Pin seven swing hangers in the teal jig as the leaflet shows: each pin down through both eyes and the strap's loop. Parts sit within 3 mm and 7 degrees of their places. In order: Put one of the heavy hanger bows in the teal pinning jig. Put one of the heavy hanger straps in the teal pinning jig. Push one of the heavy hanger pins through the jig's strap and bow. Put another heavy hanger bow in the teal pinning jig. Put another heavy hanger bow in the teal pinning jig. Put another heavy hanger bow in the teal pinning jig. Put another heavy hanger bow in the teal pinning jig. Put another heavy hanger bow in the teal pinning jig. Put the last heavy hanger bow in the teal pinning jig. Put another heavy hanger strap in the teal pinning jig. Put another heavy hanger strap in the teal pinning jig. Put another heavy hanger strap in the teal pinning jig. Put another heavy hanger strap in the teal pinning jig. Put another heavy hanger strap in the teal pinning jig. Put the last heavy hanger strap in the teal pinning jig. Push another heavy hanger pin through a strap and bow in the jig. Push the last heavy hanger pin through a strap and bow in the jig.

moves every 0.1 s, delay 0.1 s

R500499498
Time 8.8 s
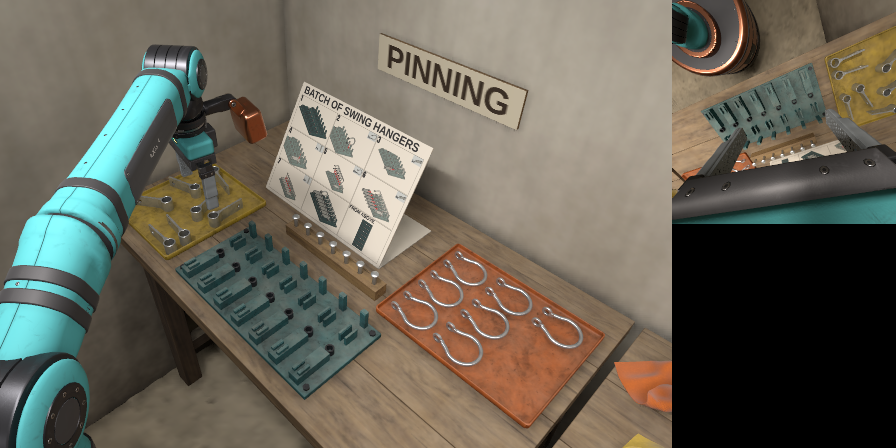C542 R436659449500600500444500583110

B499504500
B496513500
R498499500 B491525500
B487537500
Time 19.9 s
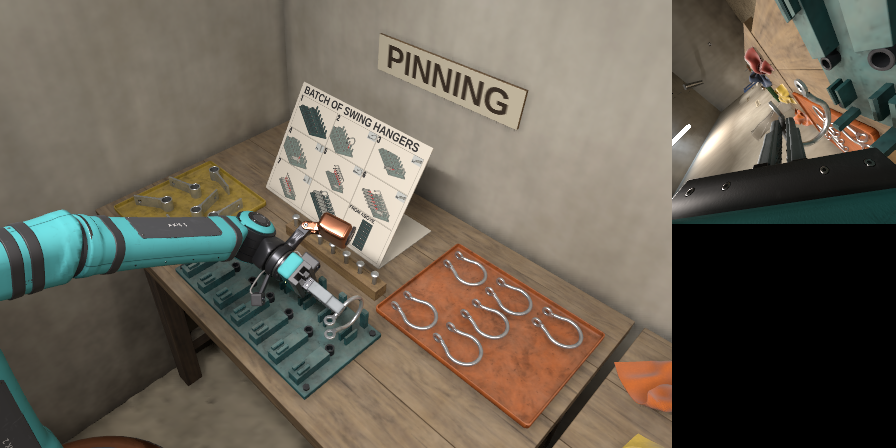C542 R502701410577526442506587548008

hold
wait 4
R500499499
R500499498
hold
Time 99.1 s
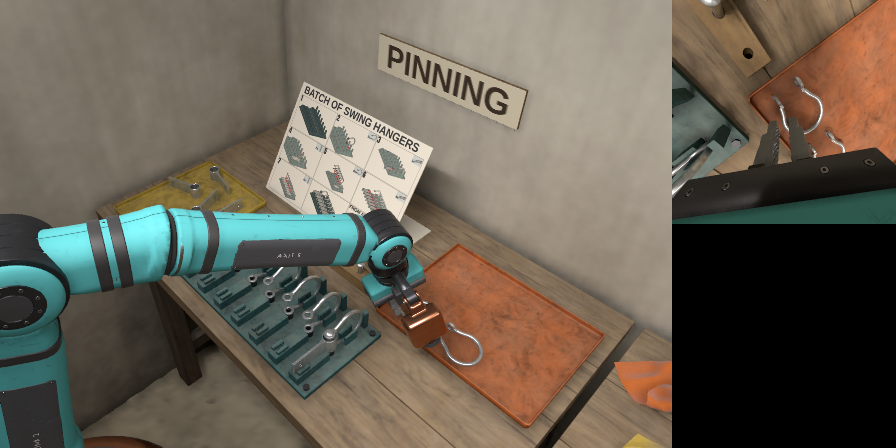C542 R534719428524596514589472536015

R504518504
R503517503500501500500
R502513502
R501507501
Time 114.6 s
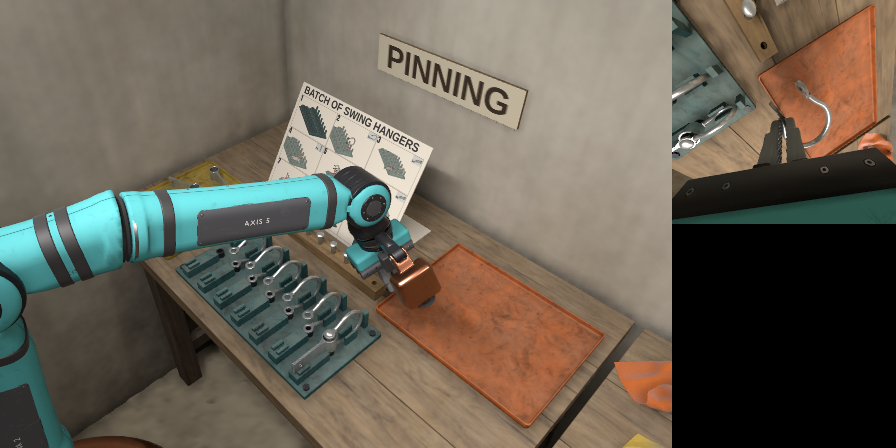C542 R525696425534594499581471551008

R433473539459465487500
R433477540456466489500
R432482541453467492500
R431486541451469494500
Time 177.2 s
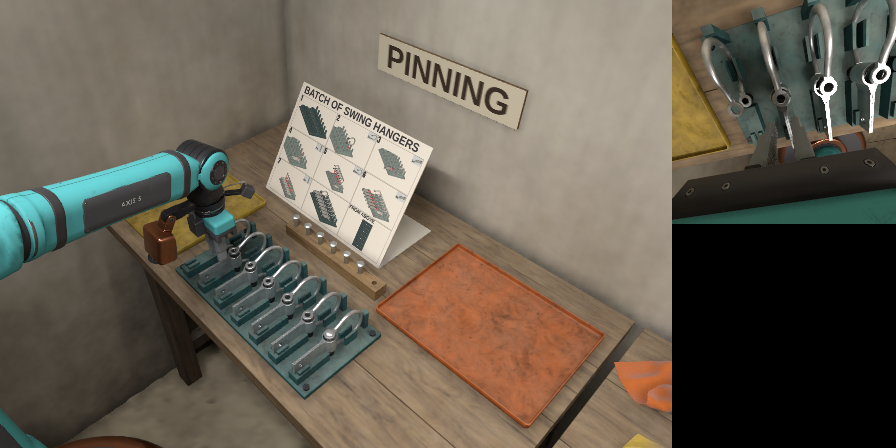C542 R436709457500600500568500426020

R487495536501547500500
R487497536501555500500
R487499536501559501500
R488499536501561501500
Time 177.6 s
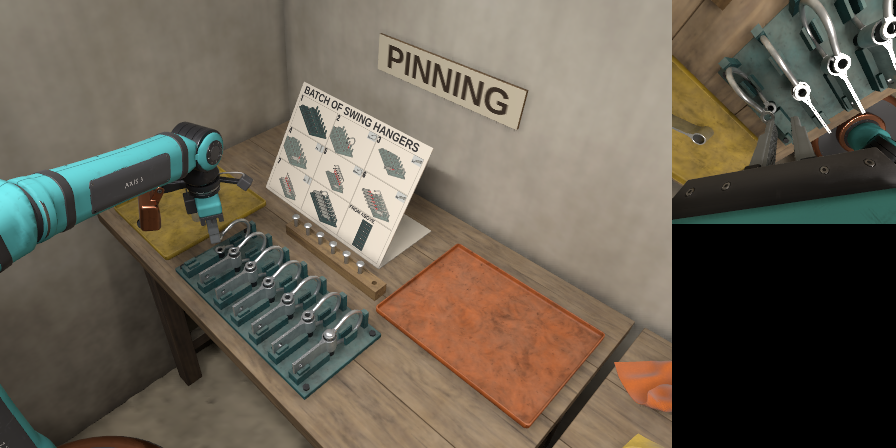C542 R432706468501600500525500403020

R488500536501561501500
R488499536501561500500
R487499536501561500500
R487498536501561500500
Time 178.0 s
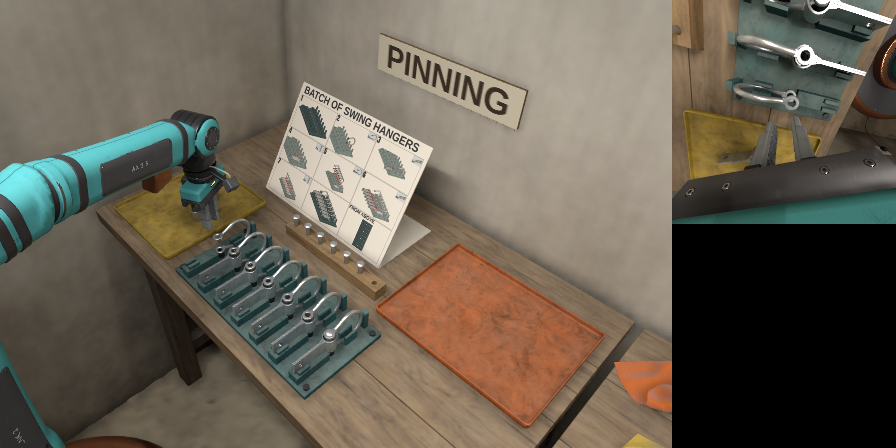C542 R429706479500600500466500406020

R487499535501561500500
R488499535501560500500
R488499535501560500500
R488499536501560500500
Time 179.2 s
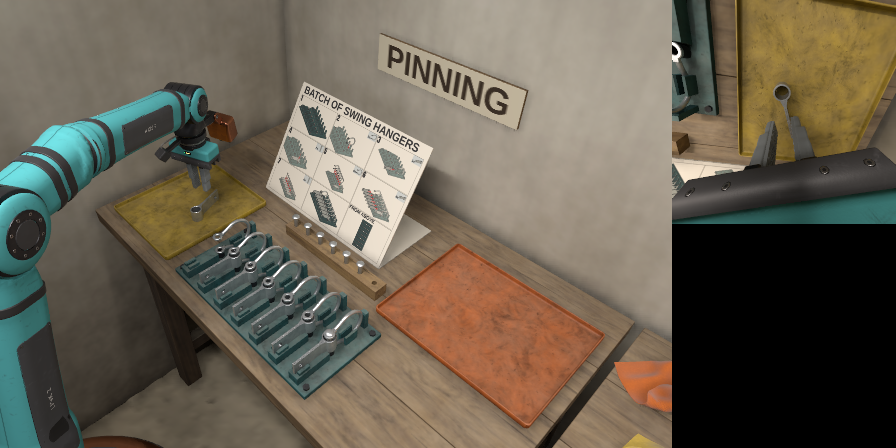C542 R416710517500600501410500543020

R499513499
R500507499
R500504499
R500501499
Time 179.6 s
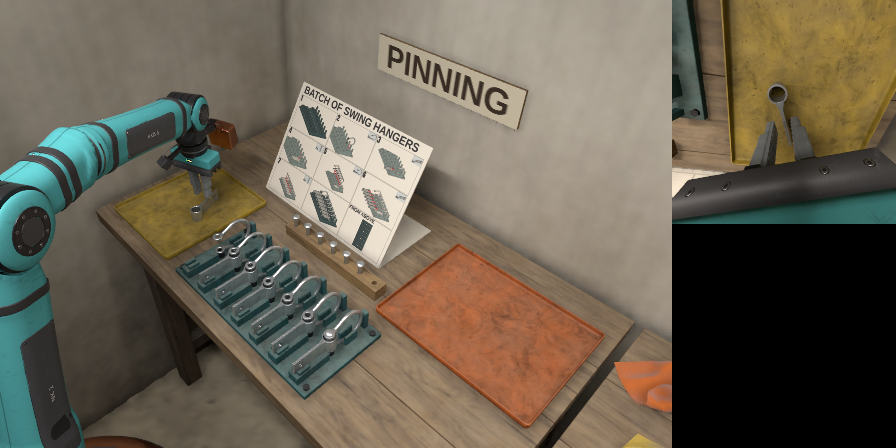C542 R416716518500600501410500543020

hold
hold
R500504498499500500500
R500510498
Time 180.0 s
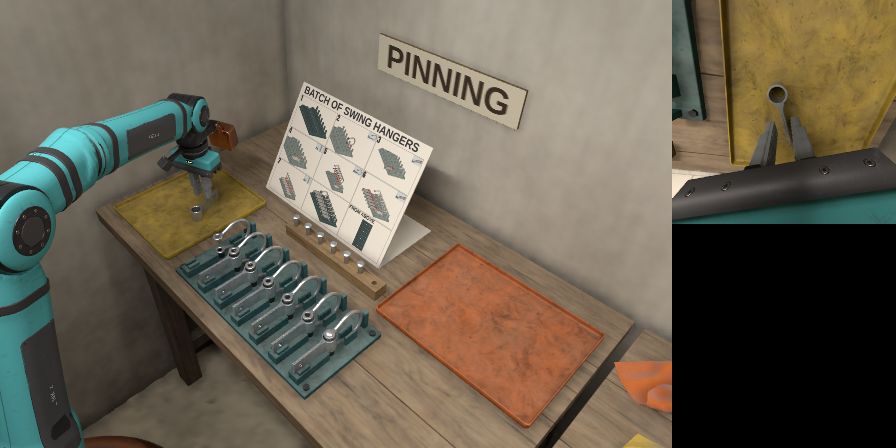C542 R416716518500600501410500543020

R500517498
R500520498
R500518498
R500513498
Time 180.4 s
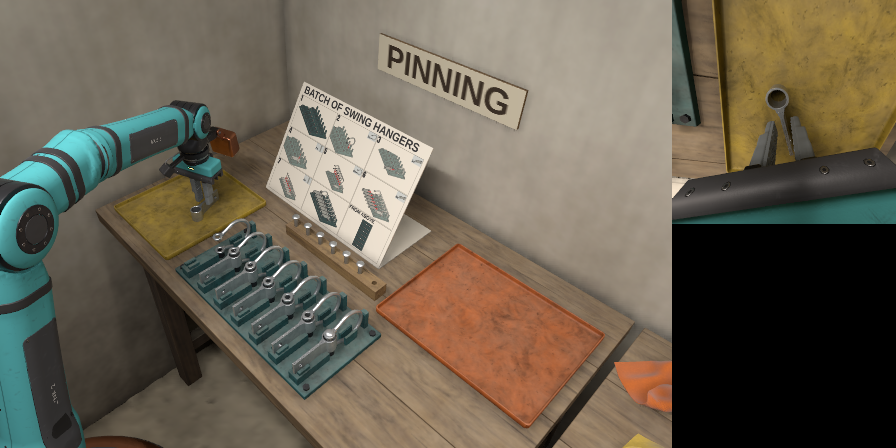C542 R416722517500600500410500543020

R500507499
hold
hold
R499499499500500500480
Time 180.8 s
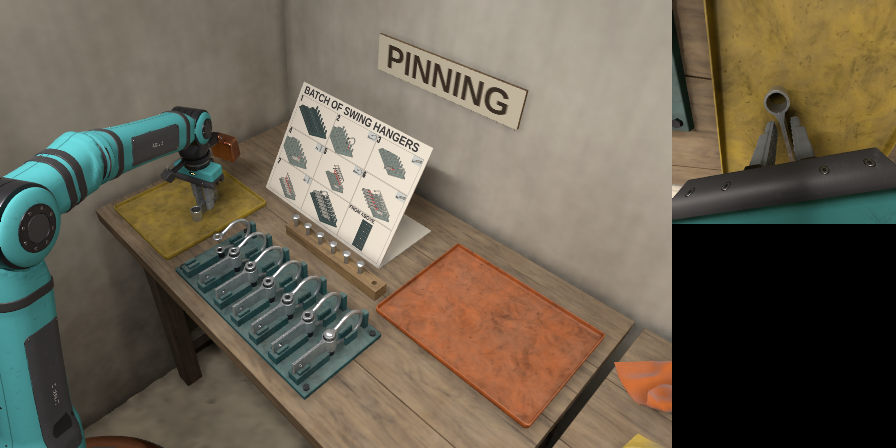C542 R416725517500600500410500543020

hold
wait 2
R500498498
R500492498
R500485498
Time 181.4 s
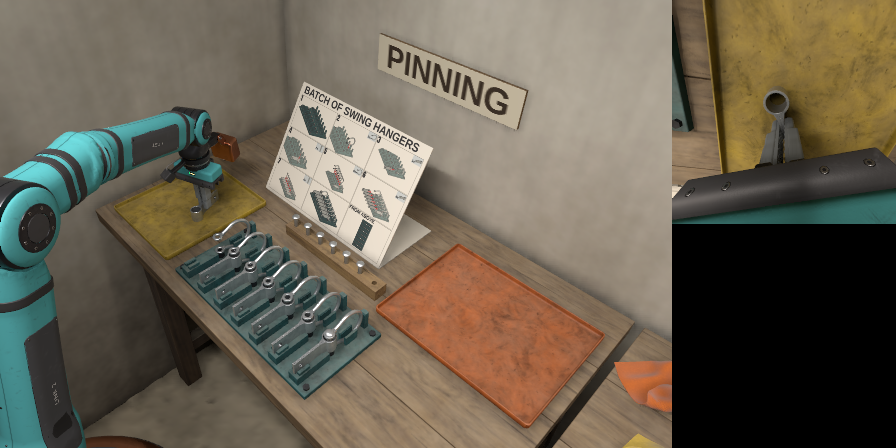C542 R416725517500600500410500543004

R500473497
R501466495
R503468492
R504476489
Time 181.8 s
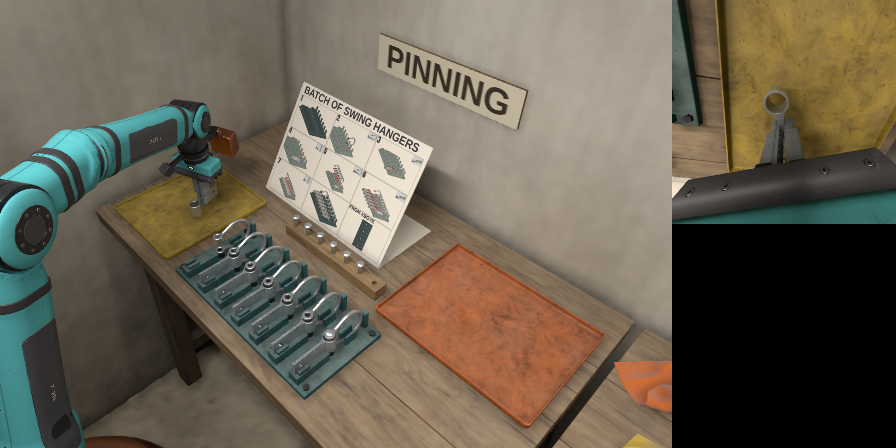C542 R416719517500600500410500543004

R503486490
hold
hold
hold
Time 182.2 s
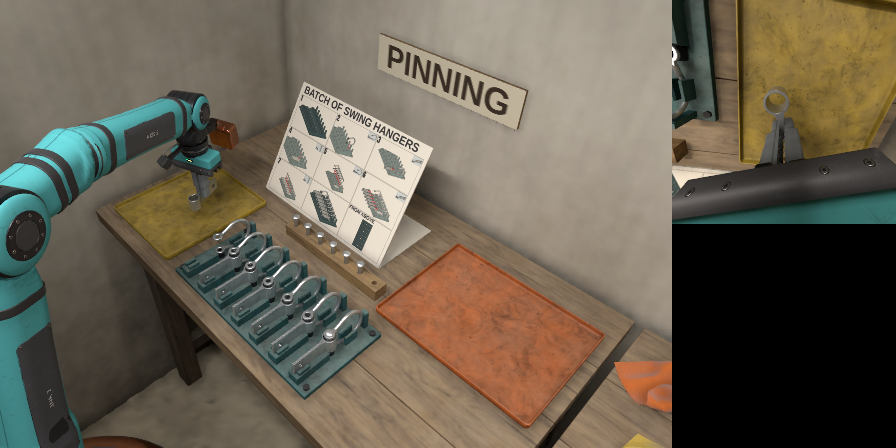C542 R417713514500600500410500543004

R500492496
R500486492500499500500
R500480479500495500500
R501479467500488500500
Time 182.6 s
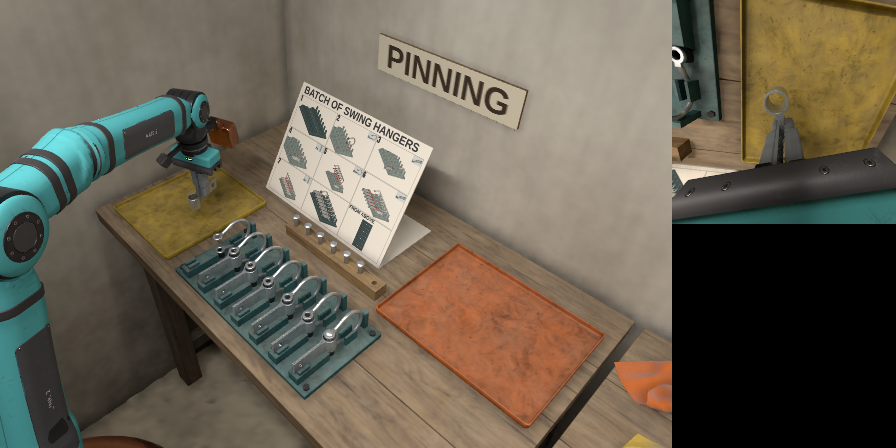C542 R417711513500600500409500542004

R501481461500474500500
R501485462500460501500
R500488465500449501500
R500491467500443501500
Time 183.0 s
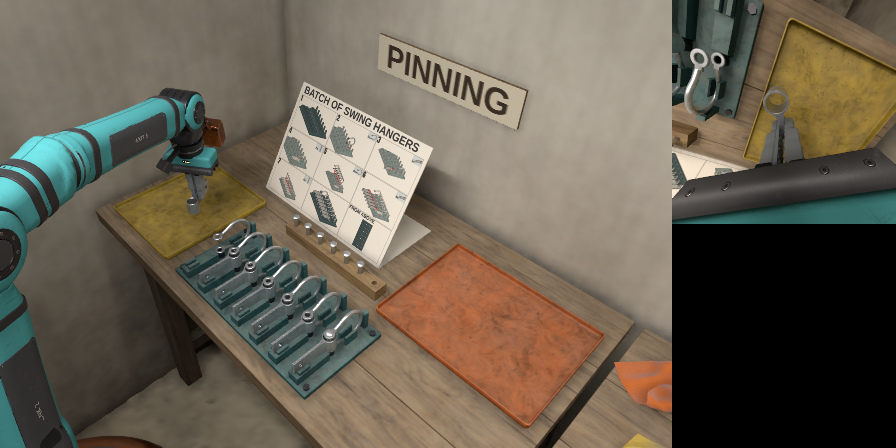C542 R418706502500600500401500513004

R500492468500441500500
R499493468500439500500
R499494468500439500500
R499495468500439501500
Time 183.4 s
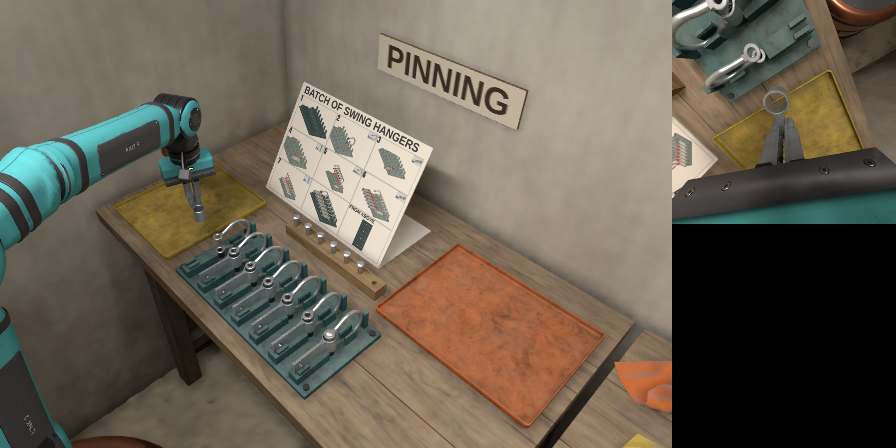C542 R418704493500600500410500456004

R499496468500439501500
R499497468500439501500
R498497468500439500500
R498498468500439500500
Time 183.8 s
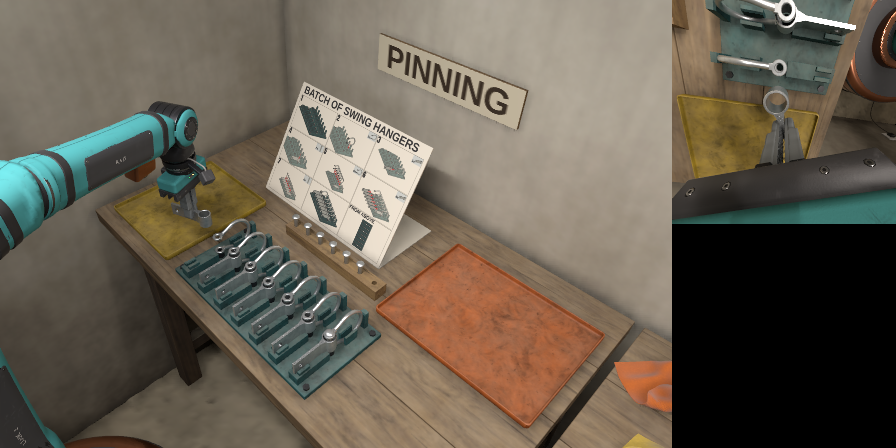C542 R418703481499600500466500406004

R498498468500439500500
R498498467499440500500
R499499466499443500500
R499501464500450500500
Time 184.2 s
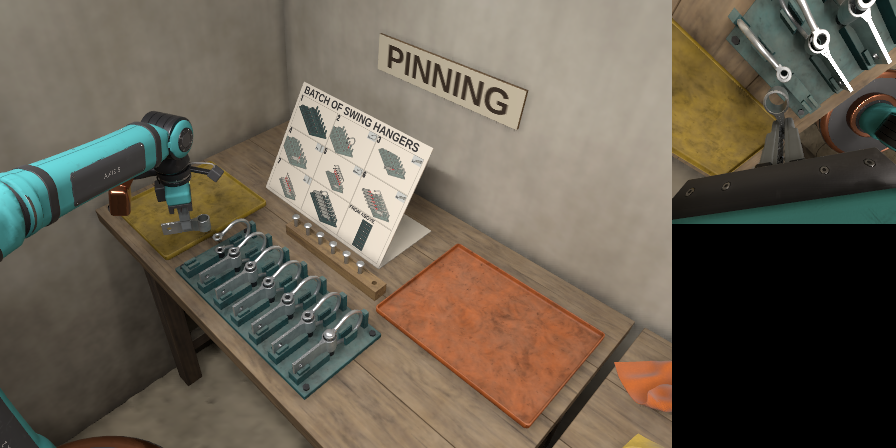C542 R417703473499600500525500403004

R501509466500464500500
R503517469500478500500
R505523479500489500500
R507524490
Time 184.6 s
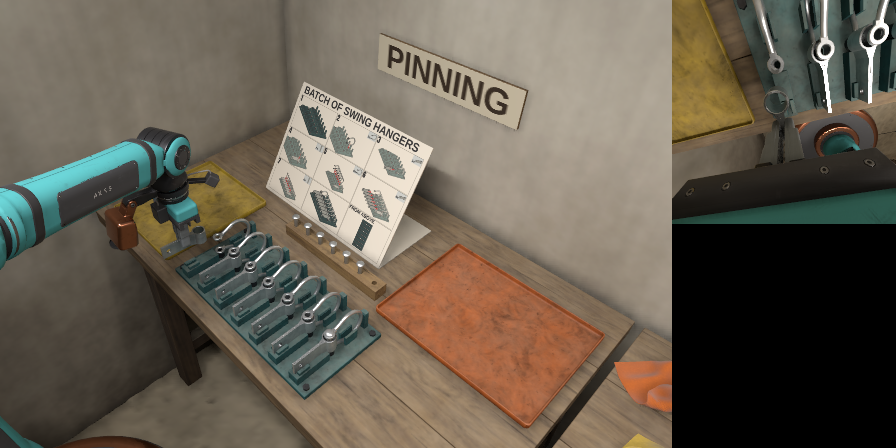C542 R418706461499600500567500426004

R505519497
R504513501
R502507500
R501503500
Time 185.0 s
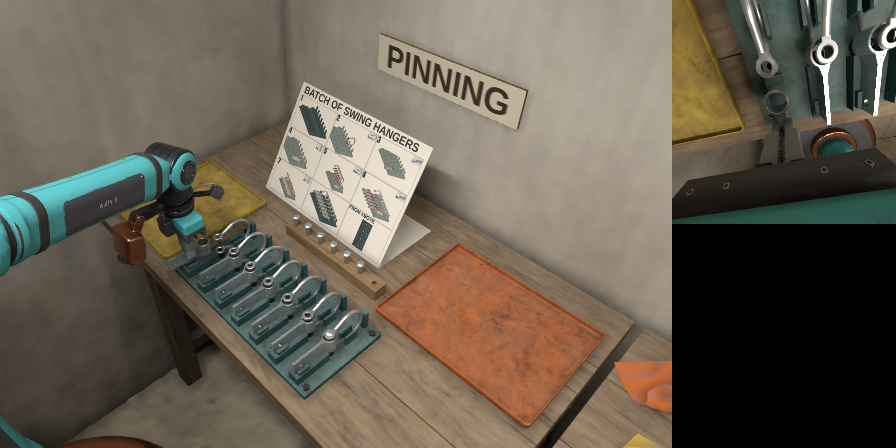C542 R419713460499600500569501428004

hold
hold
R500499499
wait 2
R500504500500500499500
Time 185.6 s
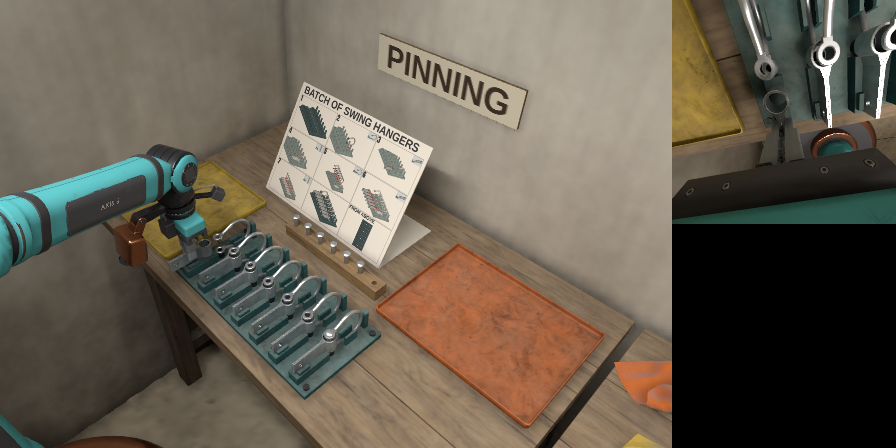C542 R420714460499600500569501428004

R500508501
R503508504
R507504508500500499500
R512501511
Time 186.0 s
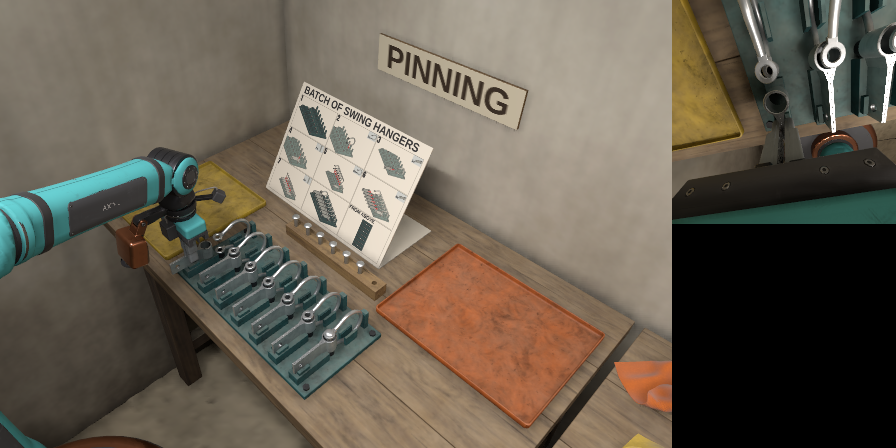C542 R420716461500600500569500428004

R515500513
R514499512
R512500509
R508500506
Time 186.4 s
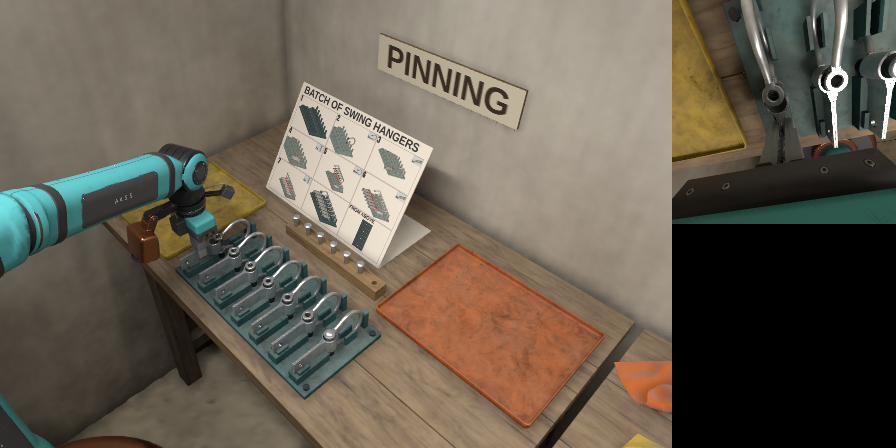C542 R424717465500600500569499428004

R505501503
hold
hold
hold
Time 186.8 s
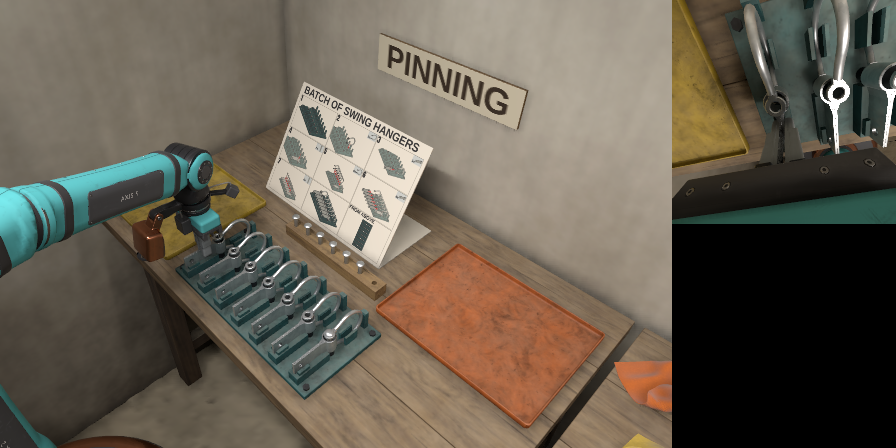C542 R426717467500600500569500427004

R500499498500500500516
hold
hold
R499498499
R499497499
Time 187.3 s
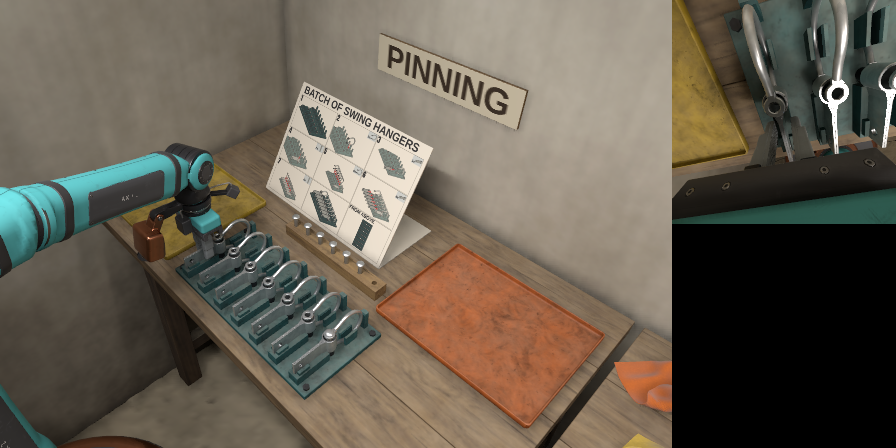C542 R426717467500600500569500427020

R499492499
R501484499
R506470498
R513460497501503500508
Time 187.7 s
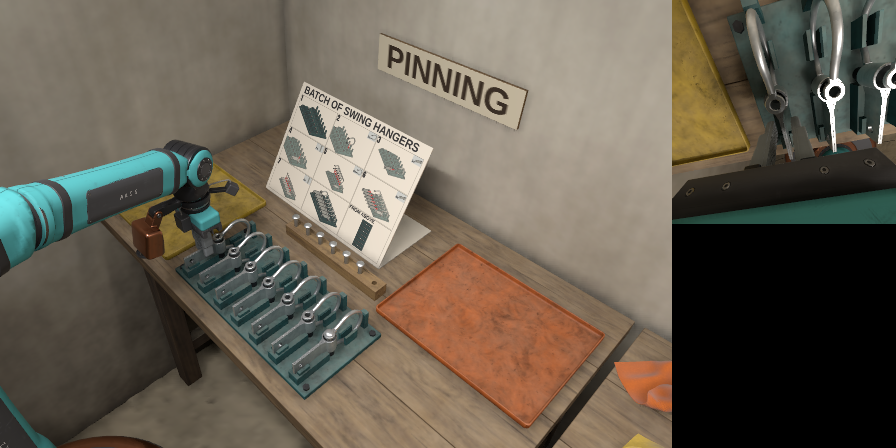C542 R426715467500600500569500427020

R525461496501515500500
R536470494500528500500
R541483494500543500500
R542491493500553499500
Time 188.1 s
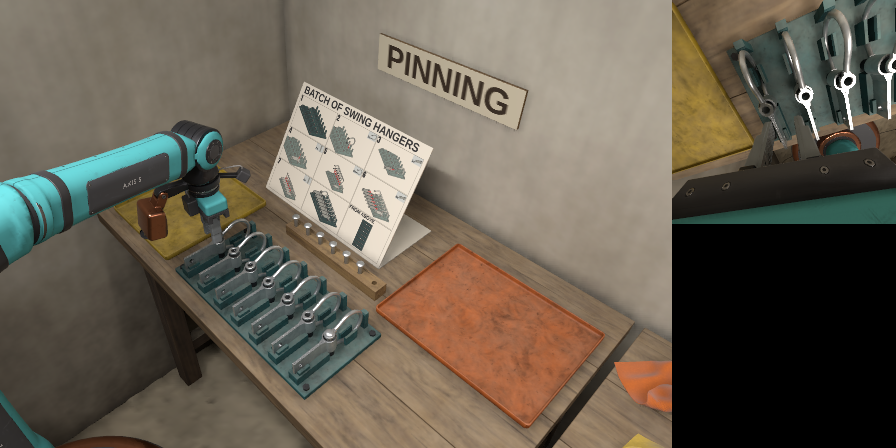C542 R435703466500600500554500416028

R539496493500559499500
R537498493500561499500
R536499494501562500500
R536499494501562500500
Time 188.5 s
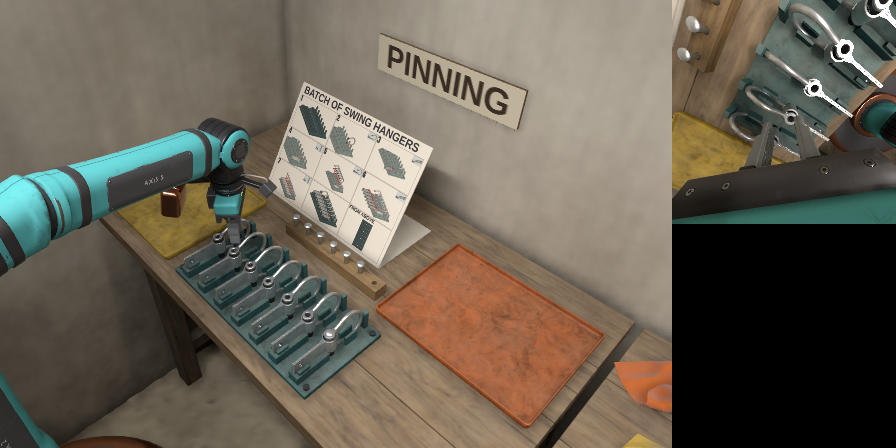C542 R447702464500600500492500400028

R536499494501562500500
R536499494500562499500
R536499494500562499500
R536499494500562499500
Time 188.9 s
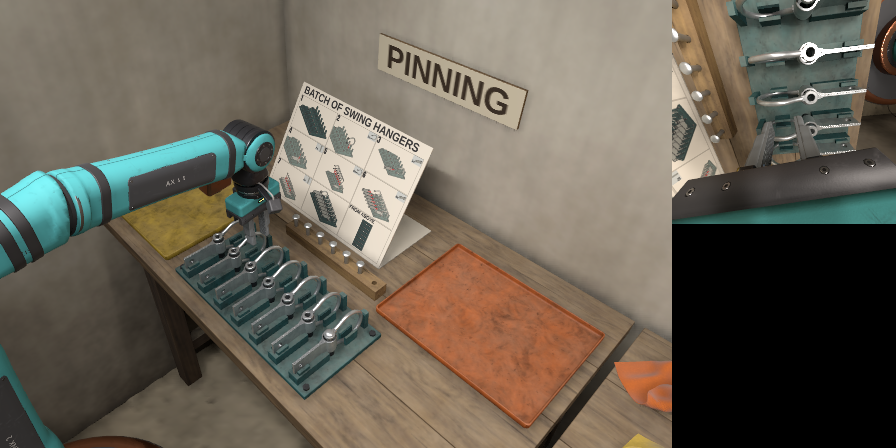C542 R459702463500600500430500429028

R536498494501562499500
R536499494501562500500
R536499494501562500500
R536498494501562500500
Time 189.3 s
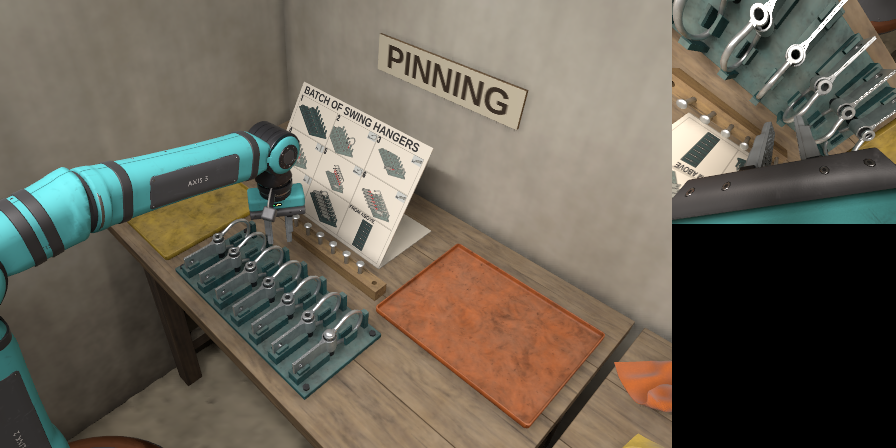C542 R471702461500600501400500491028

R536499494500562499500
R536499494500562499500
R537499494500562499500
R539499493500561500500
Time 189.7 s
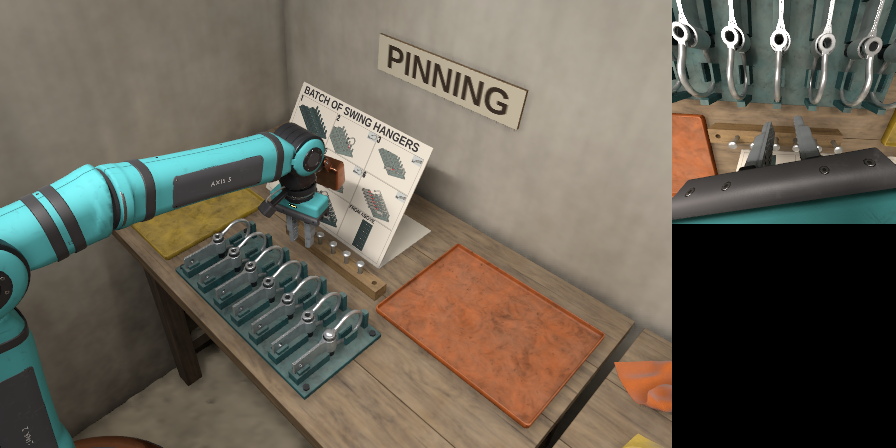C542 R483702459500600501418500557028

R548499492500557500500
R556499491500549500500
R561502491500534499500
R558506491
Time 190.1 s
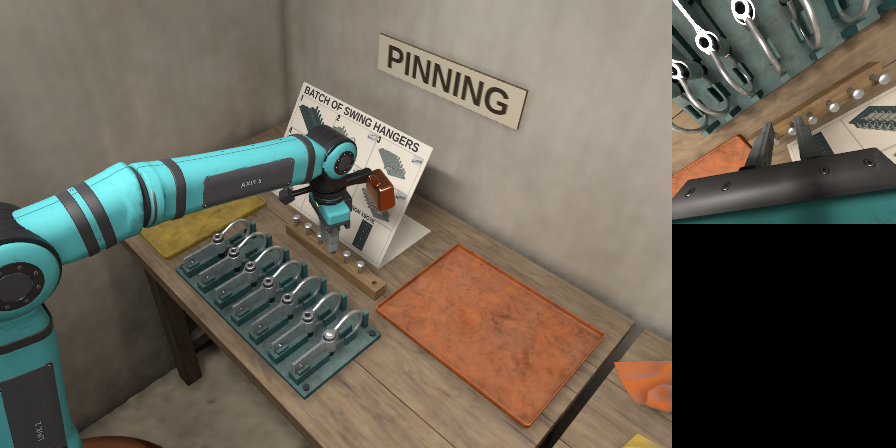C542 R499702457500600501467499594028

R543512493
R527517495
R513516497
R505512498
